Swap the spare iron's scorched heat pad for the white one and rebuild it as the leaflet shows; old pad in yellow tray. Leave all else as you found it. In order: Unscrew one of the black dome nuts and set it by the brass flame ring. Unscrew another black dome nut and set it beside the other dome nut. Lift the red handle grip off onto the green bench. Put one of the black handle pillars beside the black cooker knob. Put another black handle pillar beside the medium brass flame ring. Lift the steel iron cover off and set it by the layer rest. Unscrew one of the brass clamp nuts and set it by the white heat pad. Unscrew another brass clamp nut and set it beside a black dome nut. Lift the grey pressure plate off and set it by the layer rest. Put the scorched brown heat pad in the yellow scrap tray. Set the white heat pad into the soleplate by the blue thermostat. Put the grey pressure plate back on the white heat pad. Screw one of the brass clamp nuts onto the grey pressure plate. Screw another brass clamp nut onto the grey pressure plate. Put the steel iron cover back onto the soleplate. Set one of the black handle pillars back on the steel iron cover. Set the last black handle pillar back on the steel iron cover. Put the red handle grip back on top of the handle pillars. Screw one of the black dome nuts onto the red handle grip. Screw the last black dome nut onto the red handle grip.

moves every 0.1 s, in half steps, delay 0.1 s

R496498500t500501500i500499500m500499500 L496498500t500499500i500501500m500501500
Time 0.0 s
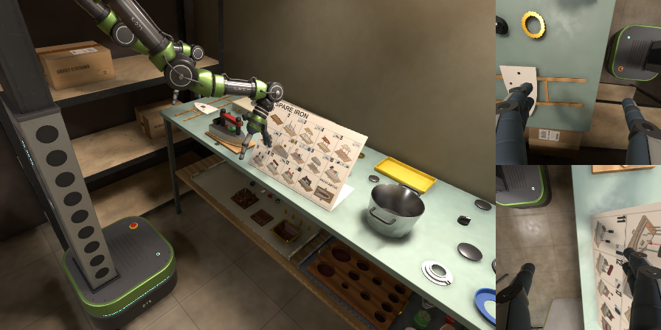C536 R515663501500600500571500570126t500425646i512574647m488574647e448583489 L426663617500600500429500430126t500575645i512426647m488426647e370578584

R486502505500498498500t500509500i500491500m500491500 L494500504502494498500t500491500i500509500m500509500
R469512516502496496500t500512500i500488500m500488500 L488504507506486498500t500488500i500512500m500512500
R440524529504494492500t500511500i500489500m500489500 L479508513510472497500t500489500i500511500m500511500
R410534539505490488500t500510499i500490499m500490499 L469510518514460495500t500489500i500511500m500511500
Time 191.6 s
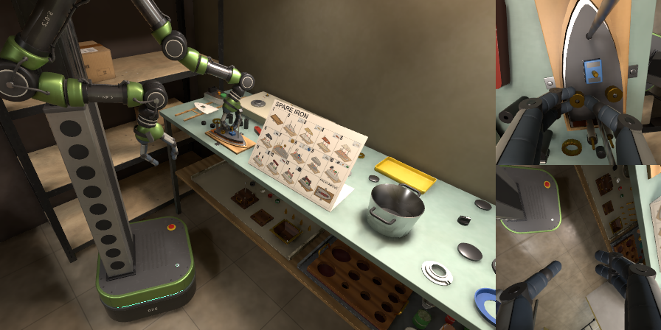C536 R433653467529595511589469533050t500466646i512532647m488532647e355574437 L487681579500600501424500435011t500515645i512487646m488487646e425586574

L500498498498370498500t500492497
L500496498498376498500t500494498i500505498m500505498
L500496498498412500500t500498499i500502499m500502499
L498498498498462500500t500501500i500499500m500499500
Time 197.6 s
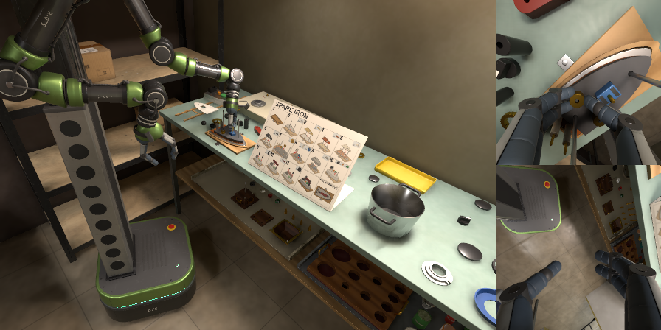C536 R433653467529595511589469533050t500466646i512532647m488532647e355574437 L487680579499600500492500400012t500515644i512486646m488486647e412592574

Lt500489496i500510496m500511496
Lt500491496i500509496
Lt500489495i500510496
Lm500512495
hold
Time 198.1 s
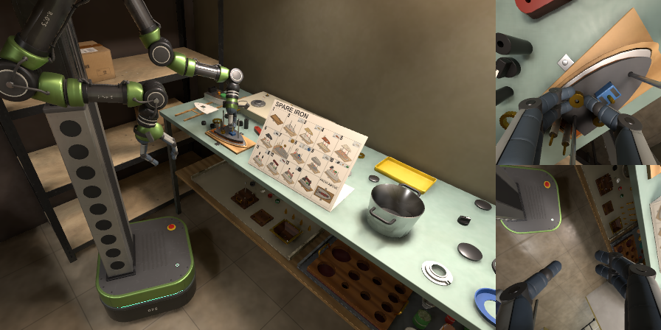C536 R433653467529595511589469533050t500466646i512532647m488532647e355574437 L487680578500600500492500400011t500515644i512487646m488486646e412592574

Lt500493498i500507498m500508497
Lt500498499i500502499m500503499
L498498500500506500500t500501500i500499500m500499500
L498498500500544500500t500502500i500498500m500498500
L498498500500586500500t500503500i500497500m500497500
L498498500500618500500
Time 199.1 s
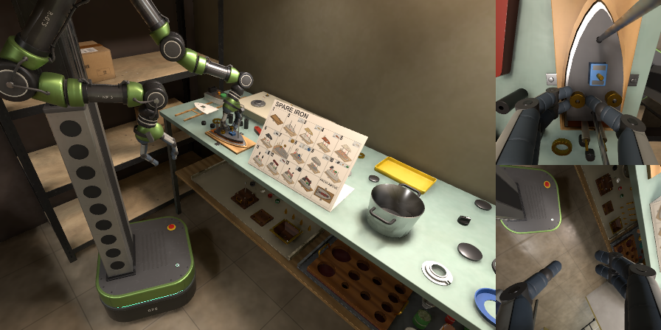C536 R433653467529595511589469533050t500466646i512532647m488532647e355574436 L487681579501600500412500453019t500519645i512483647m488483647e426585573

L496498500500544500500t500496501i500505500m500505500
Lt500499499i500501499m500502499
L498498500500494500500t500494498i500505498m500505498
L498498498500454500500t500489495i500509496m500509496
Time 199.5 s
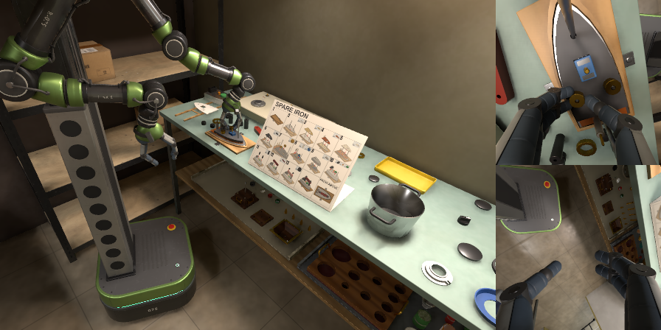C536 R433653467529595511589469533050t500466646i512532647m488532647e355574436 L487680579500600500405500470016t500517645i512484647m488485647e428585572

L500498498500412500500t500487494i500512495m500512495
L498498498500382500500
L500498498500372500500t500487495m500513495
L498496498500370500500
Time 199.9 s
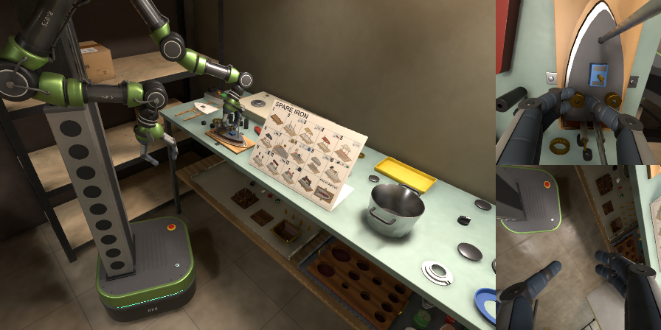C536 R433653467529595511589469533050t500466646i512532647m488532647e355574437 L487681579500600501431501428013t500516644i512487646m488485647e424586574

L500496498498376500500t500491497i500507498m500509497
L498496500498412500500t500497499i500502499m500503499
L498496500498462500500t500501500i500499500m500499500
L498498500500530500500t500503500i500498500m500498500
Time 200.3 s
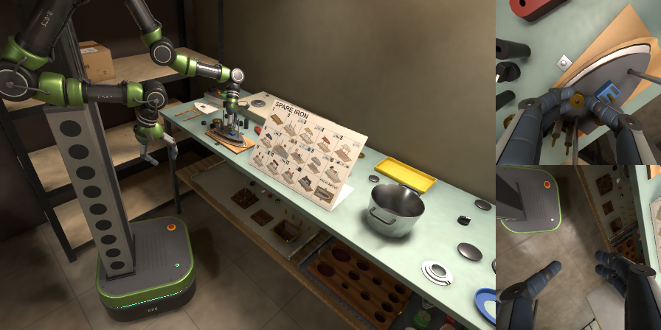C536 R433653467529595511589469533050t500466646i512532647m488532647e355574437 L487680579500600500490500400014t500516645i512486646m488485647e412592574

L498498500500584498500i500498500m500498500
L498498500500618498500
L496498500500630500500
L496498500500632502500
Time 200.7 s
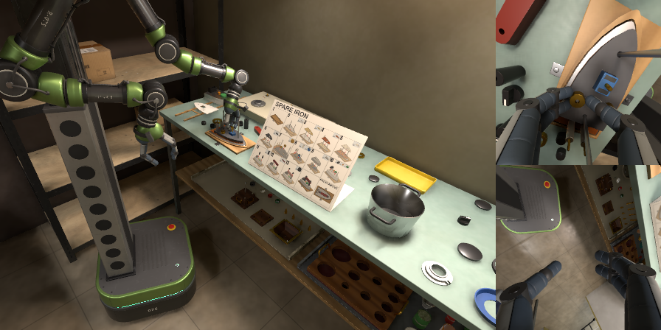C536 R433653467529595511589469533050t500466646i512532647m488532647e355574436 L487680579501600500437501423018t500519645i512484646m488483647e422588574

L496498500500626502500t500498501i500504500m500505500
L496498500500588502500t500497501m500506500
Lt500502501
Lt500498499i500502499m500502499
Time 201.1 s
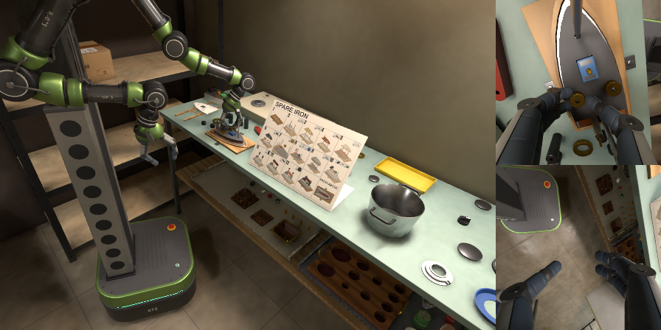C536 R433653467529595511589469533050t500466646i512532647m488532647e355574436 L487680579500600500405500468016t500518646i512485647m488485647e428585573

L496498500500494500500t500493497i500506498m500506497
L498500498500454500500t500487495i500510496m500510495
L498498498500412500500t500487495i500511496m500511495
L498498498500382500500i500511495m500512495
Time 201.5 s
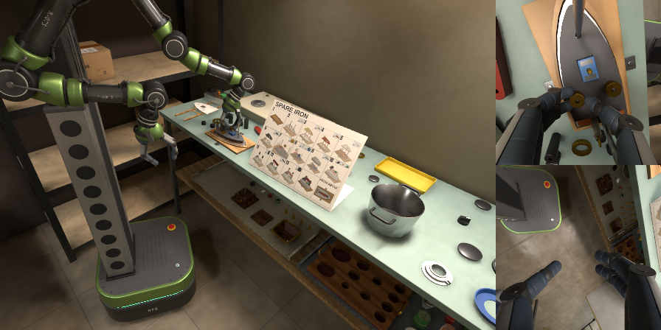C536 R433653467529595511589469533050t500466646i512532647m488532647e355574436 L487680579500600500413500450013t500516645i512486646m488486646e426585573

L500498498500372500500t500492497i500507497m500508497
L500498498500370500500
L500496498498376500500t500494498i500505498m500506498
L498496498498412498500t500498499i500502499m500502499
